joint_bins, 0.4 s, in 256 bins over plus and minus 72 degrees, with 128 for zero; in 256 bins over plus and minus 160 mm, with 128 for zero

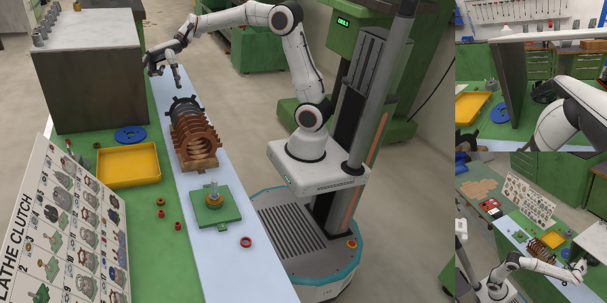R joints 51 21 87 36 80 -71, 602 -301 969, 20 60 -77, 97 -22 8, 136, tips 21 -16 175, 34 148 177, 9 149 178, -14 57 94, -30 55 85. Torso joints 338. Base. Camera 718 904 1498, -27 -76 -59, -95 31 4

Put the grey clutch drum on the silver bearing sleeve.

121 152 103 140 108 144 255 128 128 128 128 128 128 128 128 128 128 128 128 128 128 128 128 128 128 128
